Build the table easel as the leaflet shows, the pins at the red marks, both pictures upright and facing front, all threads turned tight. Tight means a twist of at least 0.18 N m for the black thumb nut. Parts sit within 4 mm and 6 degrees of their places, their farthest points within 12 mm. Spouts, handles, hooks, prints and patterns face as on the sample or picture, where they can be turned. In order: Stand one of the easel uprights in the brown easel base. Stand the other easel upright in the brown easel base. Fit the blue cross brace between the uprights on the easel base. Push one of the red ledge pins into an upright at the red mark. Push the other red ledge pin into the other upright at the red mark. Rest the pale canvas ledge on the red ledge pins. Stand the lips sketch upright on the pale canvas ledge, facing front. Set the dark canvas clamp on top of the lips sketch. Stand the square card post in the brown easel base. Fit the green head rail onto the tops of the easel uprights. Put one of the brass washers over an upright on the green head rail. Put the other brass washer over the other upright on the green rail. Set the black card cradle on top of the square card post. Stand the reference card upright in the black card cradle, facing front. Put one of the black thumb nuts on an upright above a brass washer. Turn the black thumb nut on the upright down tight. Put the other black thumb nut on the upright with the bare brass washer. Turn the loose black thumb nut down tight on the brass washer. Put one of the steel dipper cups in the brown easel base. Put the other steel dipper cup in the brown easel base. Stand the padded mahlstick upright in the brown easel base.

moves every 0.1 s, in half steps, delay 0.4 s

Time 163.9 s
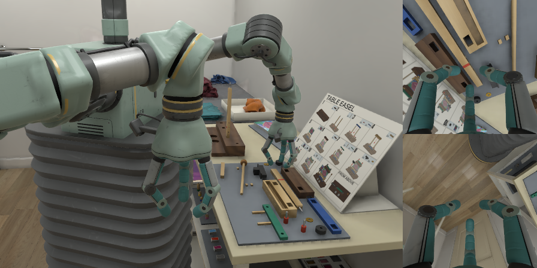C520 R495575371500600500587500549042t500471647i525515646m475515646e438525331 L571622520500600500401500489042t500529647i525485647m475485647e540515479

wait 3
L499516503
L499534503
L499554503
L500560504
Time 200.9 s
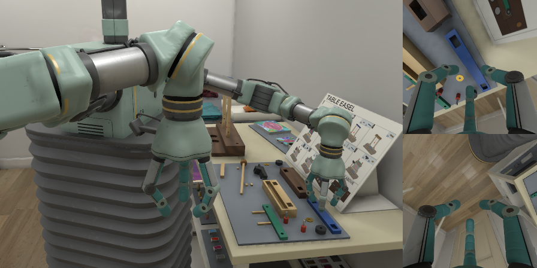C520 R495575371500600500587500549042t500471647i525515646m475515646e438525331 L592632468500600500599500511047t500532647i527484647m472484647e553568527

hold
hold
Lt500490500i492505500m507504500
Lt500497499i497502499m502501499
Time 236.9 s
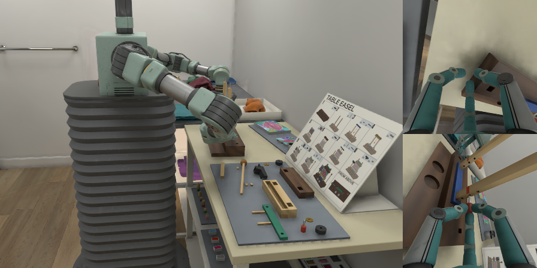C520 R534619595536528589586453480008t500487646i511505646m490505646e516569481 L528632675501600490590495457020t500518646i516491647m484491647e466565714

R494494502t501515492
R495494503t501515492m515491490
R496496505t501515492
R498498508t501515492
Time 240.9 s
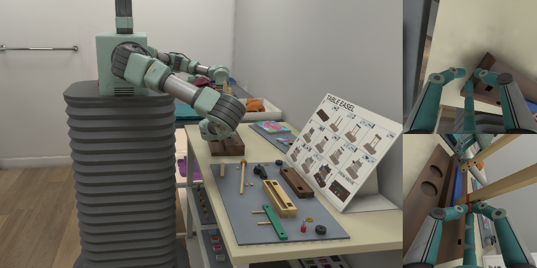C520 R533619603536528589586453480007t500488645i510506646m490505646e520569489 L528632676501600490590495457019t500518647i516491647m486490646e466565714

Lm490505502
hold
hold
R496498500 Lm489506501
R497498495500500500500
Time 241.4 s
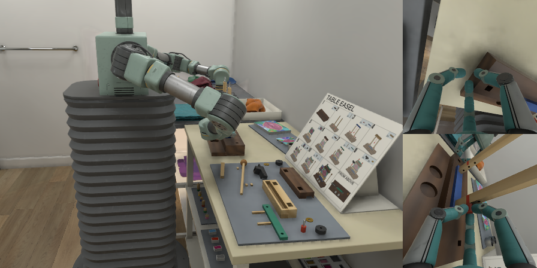C520 R533619604536528589586453480007t500488645i510506646m490506646e521569490 L528632676501600490590495457019t500518646i516491647m486490647e466565714

R497498492
Lm488506501
Rt501519489i476483481 Lm489505502
Rt501519489
Rt501519489
R497498499t501519489 Lt500499500
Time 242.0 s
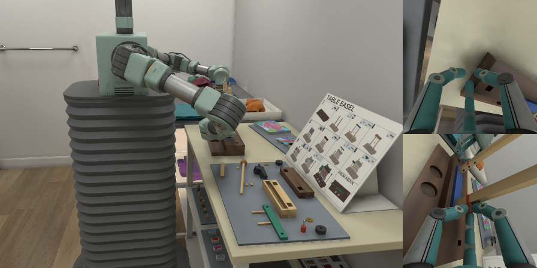C520 R533619603536528589586453480007t500488645i510506646m490505646e520569489 L528632676501600490590495457020t500518647i516491647m485491646e466565714

Rt501519489
Rt501510495i487491492m512493493
Rt500499500i499500500m501500500
Rt500499500i501501500m499501500 Lm492504501
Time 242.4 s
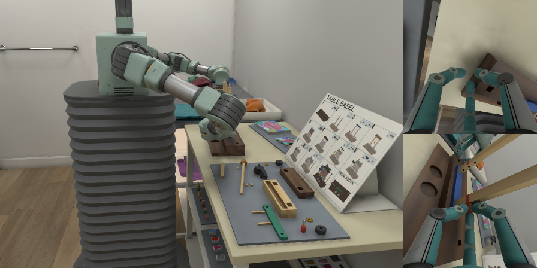C520 R533619603536528589586453480007t500488645i510506646m490505646e520569489 L528632676501600490590495457021t500518647i516491647m483491647e466565714

Rt500497500i502501500m498501500
Rt500497500i503501500m497501500
Rt500495500i505502499m495502499 Lm493504501
Rt500496501i506502500m495503500
Ri507503501 Lm494503501
Ri507502502m498501501 Lm495503501
Ri508502502
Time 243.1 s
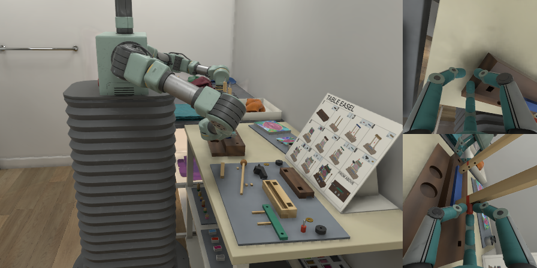C520 R533619603536528589586453480014t500485646i512508646m487508647e520569489 L528632676501600490590495457020t500518647i516491647m483492647e466565714

Lm496502500
Ri508502503m501500500 Lm497502500
Ri508502503
hold
R497496499i509501504 L498494497m497501500
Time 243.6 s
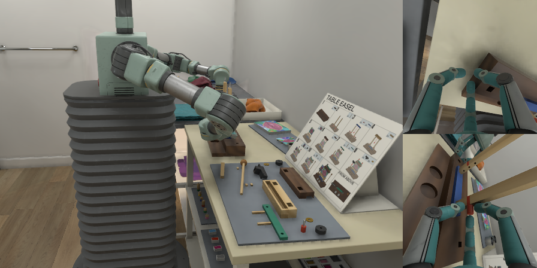C520 R533619603536528589586453480023t500480647i515510645m482510647e520569489 L528632675501600490590495457021t500518647i516491647m482492647e466565714

R499496484 L497484502m498501500
R500494462 L495466510
R497488428i508501503 L488436519502510499500
R496484396496500498500i499500500 L480406525504526495500m502499500
R506482368488496496500i495499498 L461382517508560490500m503498500
R520486352477492493500i494499498 L445368507513590487500
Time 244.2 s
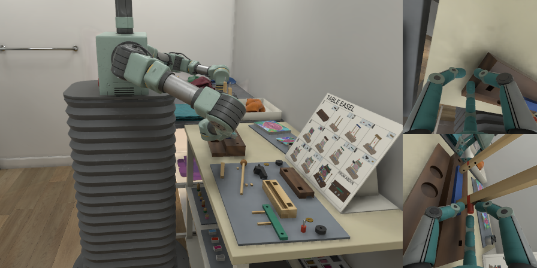C520 R533619602536528589586453480025t500480647i519511647m483510647e520569488 L528631675501600490590495457021t500518647i516491647m482493647e466565714

R535490343466488488500 L430364497516614488500
R542494343459484481500 L422364493516624492500
R547496342454480477500 L415368493515628498500
R548496344452474473500 L409374494513628501500
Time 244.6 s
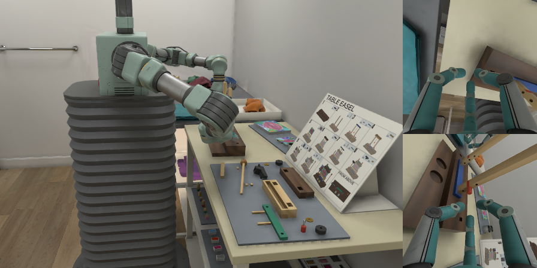C520 R533617585536531588586452482026t500480647i520511648m483510647e513565475 L525617679503600492581493441020t500518647i516491647m483492647e462557717

R551498345450470473500 L402380496509624504500
R551498345447464472500 L398392496506618506500
R551500345444458472500 L402412498504602507500
R551500345441454471500e475476483 L413432498503584508500
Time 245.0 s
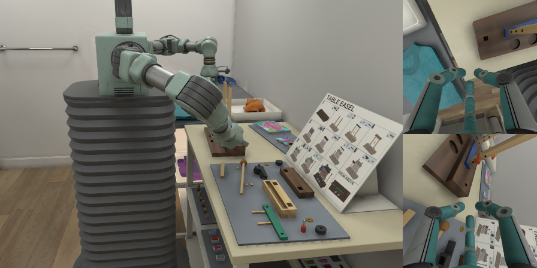C520 R540617560532547582581441502024t500480647i518510647m483510647e501551458 L513595679505600499525498403020t500518647i516491647m484491647e455544722

R552500346441448471500e490472492 L433456500500560507500
R553502348441444474500 L455472500499540506500
R554502350442438475500 L474488500
R554504350441436478500 L487494501499510503500
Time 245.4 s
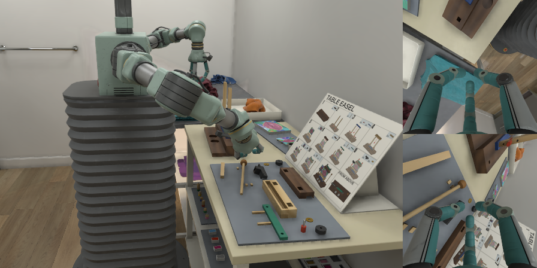C520 R548618534525565571567435535024t500480647i518510647m483510647e488547449 L497579678503600501462502408020t500518647i516491647m484491647e445534724

R554504350442432480500
R554504350443430484500
R554506350445428488500e553490535
R552506351447428491500
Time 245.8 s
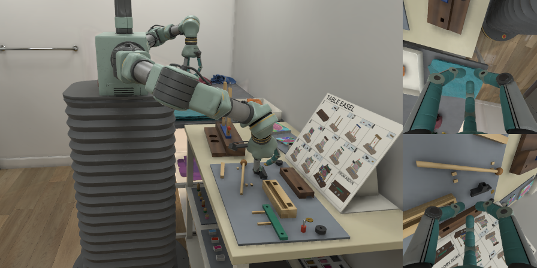C520 R556619508516583554541445573024t500480647i518510647m483510647e487543448 L489574679500600500442500419020t500518647i516491647m484491647e440532725

R550506352449432494500
R548506356454436498500
R541506370461446501500
R533504391469456503500
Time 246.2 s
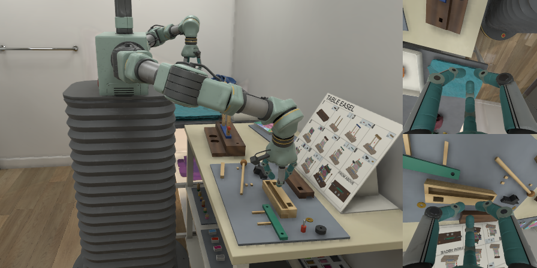C520 R564620483508595531504469595024t500480647i518510647m483510647e492542451 L489574679500600500441500419020t500518647i516491647m484491647e439532725

R523502421478470502500
R514500448486482500500
R506500472
hold
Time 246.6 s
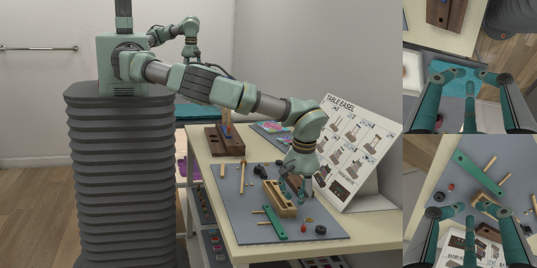C520 R571621459502600509471492595024t500480647i518510647m483510647e501543458 L489574679500600500441500419020t500518647i516491647m484491647e439532725

R499498498497500499500
hold
hold
hold
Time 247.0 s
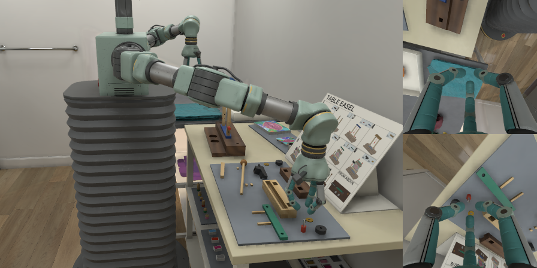C520 R574622449500600501461499592024t500480647i518510647m483510647e506545462 L489574679500600500441500419020t500518647i516491647m484491647e439532725

R498496501
hold
hold
hold
hold
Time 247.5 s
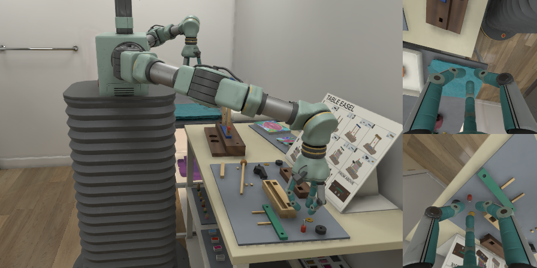C520 R574622449500600500461500592024t500480647i518510647m483510647e506546463 L489574679500600500441500419020t500518647i516491647m484491647e439532725

hold
R499498503
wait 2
R497496502
hold
L497498502
hold
R497504499t500503499i495497498m504497498
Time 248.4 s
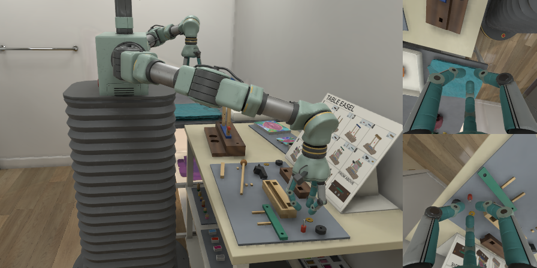C520 R574622449500600500461500592024t500480647i518510647m483510647e507546463 L489574679499600500441500419020t500518647i516491647m484491647e439532725

R497518499t500513494i483490491m517490491 L498498501
R497536499t500503499i495497498m505497498
R496550500t500511495i486492492m514492492
R496552500t500495503i506504504m493504504
R496542500t500502500i496498499m504498499
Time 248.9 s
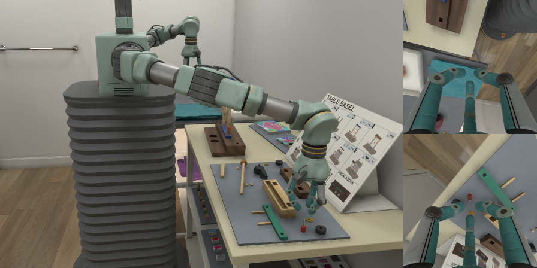C520 R574622449500600500461500592022t500481646i517510647m484510647e507546463 L489574679500600500441500419020t500518647i516491647m484491647e439532725

R498528501t500494503i507505504m493505504
hold
Rt500496502m493504503
Rm497502501
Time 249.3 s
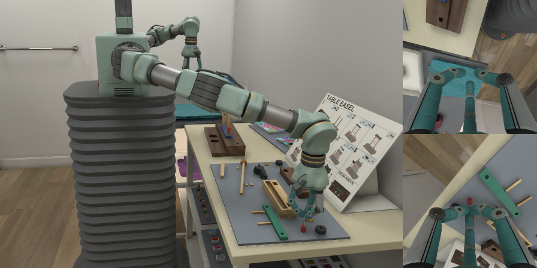C520 R574629449500600500461500592001t500490643i507503642m493503642e508550465 L489574679500600500441500419020t500518647i516491647m484491647e439532725

hold
hold
Rt500505500i497498500m503498500
hold
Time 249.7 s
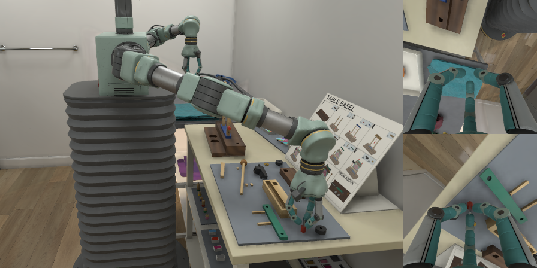C520 R574633449500600500461500592014t500484646i513508646m487508646e509552466 L489574679500600500441500419020t500518647i516491647m484491647e439532725

R496496500t500505500i496498500m504498500
Rt500505500i496498500m504498500
Rt500505500i496498500m504498500
Rt500505500i496498500m504497500
Rt500501500i499499500m501499500
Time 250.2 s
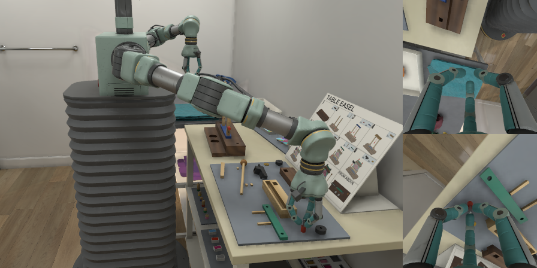C520 R574633449500600500461500592010t500488647i512507646m488507646e509552466 L489574679500600500441500419020t500518647i516491647m484491647e439532725

Rt500504497i494496496m506496496
Rt500508495i489493493m511494493
Rt500511493i487492491m513492491
Rm512493492
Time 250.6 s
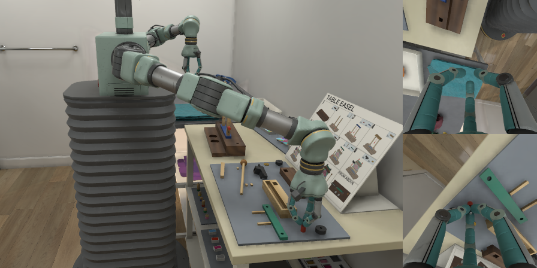C520 R574633449500600500461500592003t500492647i509505647m491505647e509552466 L489574679500600500441500419020t500518647i516491647m484491647e439532725

Ri488493492
Rt500510495
hold
hold
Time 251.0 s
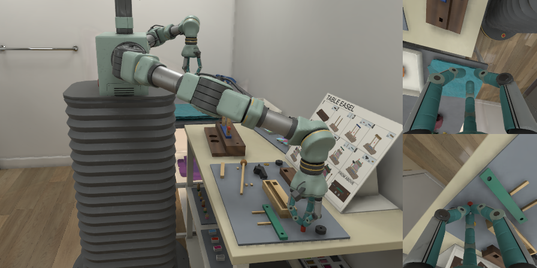C520 R574633449500600500461500592000t500493646i508504646m492504646e509552466 L489574679499600500441500419020t500518647i516491647m484491647e439532725

R498478501e505486504 Lt500502500i502499500m499499500
R498456504e502470496
R491418513 Lt500502500
R482390528503498501500
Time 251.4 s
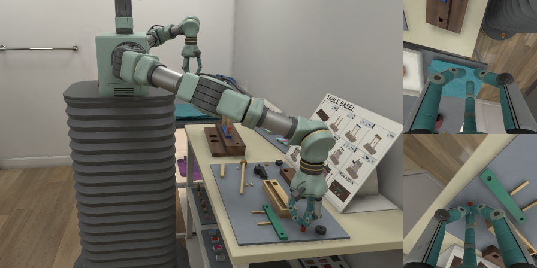C520 R574633449500600500461500592000t500493646i508504646m492504646e509552466 L489574679500600500441500419020t500518647i516491647m484491647e439532725

R466378555511500502500
R450382582523504502500
R435404607534508505500
R428424622541512505500
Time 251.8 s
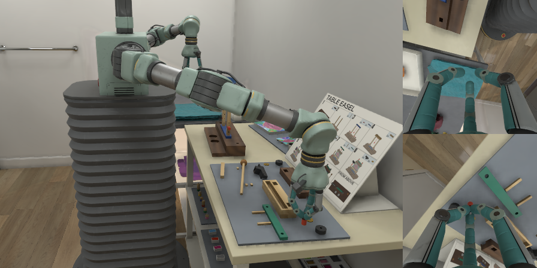C520 R574626450500600500461500592000t500493646i508504646m492504646e508548464 L489574679499600500441500419023t500520647i517490647m483490647e439532725

R424444634545514507500e445484462
R423456639546516509500
R420466643547516510500
R421472645547516510500 L499500498
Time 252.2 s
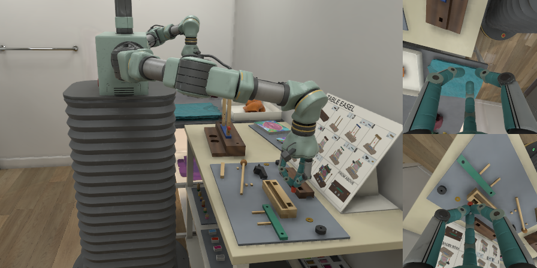C520 R567608463500599512463489592000t500493646i508504646m492504646e498538456 L489574679500600500441500419024t500520647i517490647m483490647e439532725

R422476646544514510500 L506508487496500500500
R424478648542514511500 L515518467488502500500
R424482648541514512500 L531534433470508498500
R426482649541514512500e487506494 L545544403452512492500
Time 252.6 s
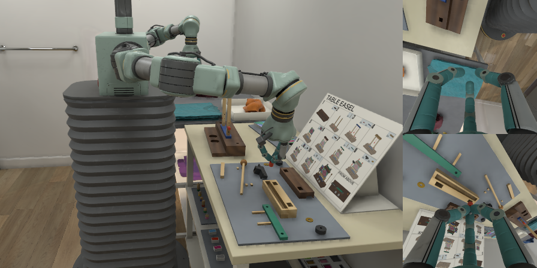C520 R555601486499593536472465589000t500493646i508504646m492504646e489536449 L489574679499600500441500419024t500520647i517490647m483490647e439532725

R427484650540514510500 L551548375435514487500
R430482651540512510500 L550544359426514481500
R430480651538512511500 L547534350422514474500
R433480652535512511500 L541524344420512468500
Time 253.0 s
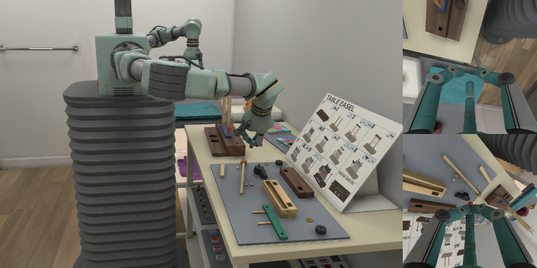C520 R543598511498583556481445581000t500493646i508504646m492504646e483538446 L492578672499600492439493421024t500520647i517490647m483490647e442533725

R435476651534510512500e544506524 L538516340420512461500
R440476647533510510500e558502532 L535510338423510454500
R447474633527508509500e561500537 L532506338425508446500e527582483
R456476613523506507500e561500540 L531504336428506439500
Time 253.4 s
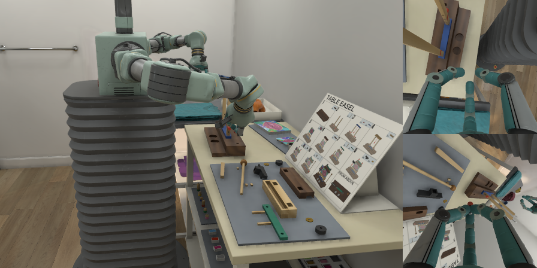C520 R533595536498569572490428569000t500493646i508504646m492504646e483540446 L501585649506589454431470434024t500520647i518490647m483490647e446541724

R467480583517504504500e549500533 L527504338431504432500
R478484554511502502500 L526506344437502426500
R488490529506502501500 L521512368447502427500
L520520397457502432500
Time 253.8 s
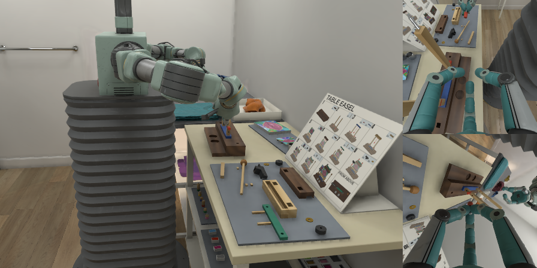C520 R524591559499556583497417556000t500493646i508504646m492504646e490540450 L507587622521558421420464452024t500520647i518490647m483490647e449553723

L522526422465500437500
L528532435471500447500
L533536436478500457500
L532530439485502472500
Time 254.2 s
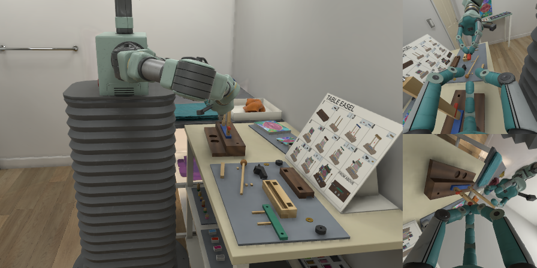C520 R521588569499551586499414551000t500493646i508504646m492504646e497540454 L512587597533518407408483464024t500520647i518490647m483490647e457573715

L527514442
L518500450
L512494459
L506494472500500500500
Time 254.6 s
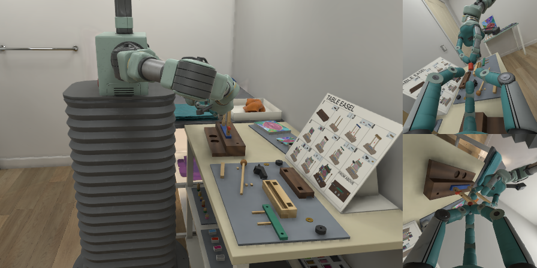C520 R521588569499551586499414551000t500493646i508504646m492504646e497539455 L517592586535493406406504465024t500520647i518490647m483490647e468580706

hold
hold
hold
hold
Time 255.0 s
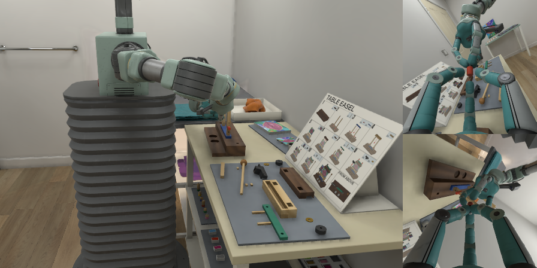C520 R521589569499551586499414551000t500493646i508504646m492504646e497539455 L520593578533489406406507466024t500520647i518490647m483490647e474586698

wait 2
L497494499t500495500i496502500m505503500
L496494500
Lt500495500i496502500m505503500
Lt500495500i495502500m505503500
L497496499t500495500i495502500m505503500
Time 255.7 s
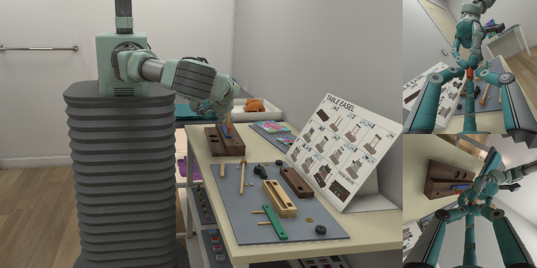C520 R521589569499551586499414551000t500493646i508504646m492504646e497539455 L521593577533489406406507466023t500520647i517490647m483490647e475588696

L497496499t500500499i500501500m505503500
Lt500495497i494505496m507504496
Lt500486492i483510489m516509488
Lt500483491i480511487m519510486
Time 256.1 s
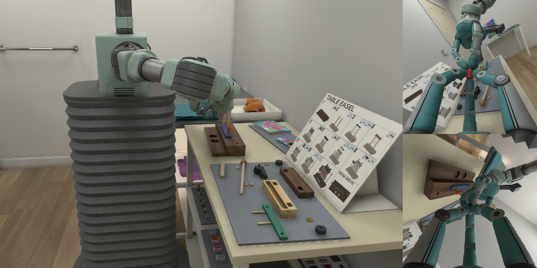C520 R521589569499551586499414551000t500493646i508504646m492504646e497539455 L520593577533489406406507466012t500514647i513492647m489494647e475588696

Lt500484492m517510488
L497496499
Ri488494493
hold
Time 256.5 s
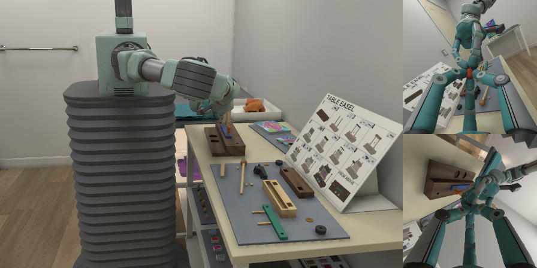C520 R521588569499551586499414551000t500493646i508504646m492504646e497539454 L520593577533489406406507466008t500513646i512493646m491495646e475588696

hold
Rt500505498i494497497m506497497 L497496499
Rt500499500i500499500m501500500
Rt500499500i501501500m499501500
Rt500497500i502501500m498501500
Rt500497499i503502499m497502499
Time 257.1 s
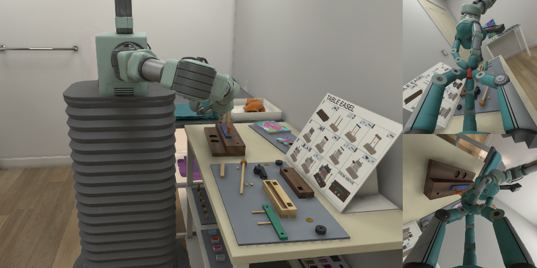C520 R521588569499551586499414551000t500493646i507504646m492505646e497539454 L520593577533489406406507466008t500512646i512493646m492495646e475588696

Rt500492500i507504500m494504500
Ri505503500m494504500
Ri504502501m496502501
Rt500498500
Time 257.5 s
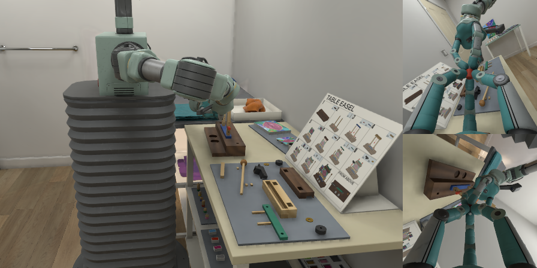C520 R521588569499551586499414551005t500490647i509505646m490506646e497539454 L520592577533489406406507466008t500512646i512493646m492495646e475588696

Li481513487
hold
hold
R498488485 L495508515502500499500
R498478468498500501500 L495520534504500500500
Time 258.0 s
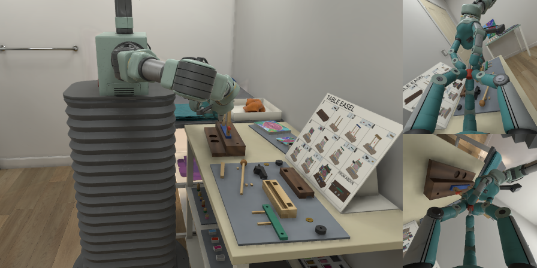C520 R521589569499551586499414551019t500483647i515509646m484509647e497539455 L520592577533489406406507466008t500512646i512493646m492495646e475588696

R502468444488504503500 L491538572511500495500i480513487m518511488
R507468436474506507500 L487548606518500491500t501484491i479513486m518511487
R516494462450510508500 L480550636524498485500
R528532496431510506500 L477546654525498484500t501483491i479514485m519512486
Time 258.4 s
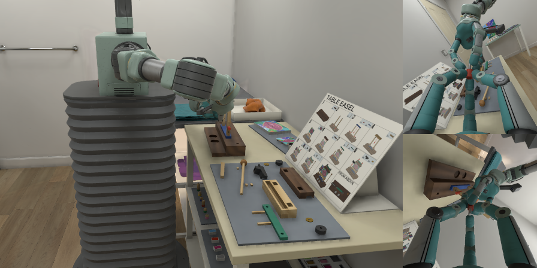C520 R521588568499551586499414551020t500482646i515509646m484509647e497539454 L520593577533489406406507466008t500512646i512493646m492495646e475588696

R541576535416508494500 L477540662524496482500t501482490i477515484m520513485
R553608557413504482500 L479536665525496484500t501480488i475516481m522514482
R552630567419498466500 L481532664525496484500m523514482
R545640566429494455500 L483528663526494486500t501479488
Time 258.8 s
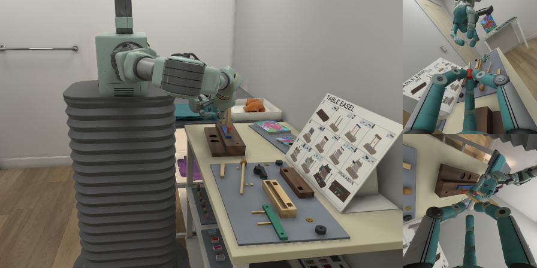C520 R522585559500560580504420560020t500482646i515509646m484509647e491536450 L519600591534495406407513466008t500512646i512493646m492495646e472577706

R533644560444492446500 L486526661528494485500t501480488
R522640553460492440500 L494526658528492485500
R508624542479492449500 L506530655531492485500
R500602533495492463500 L522532647530490488500e471472511
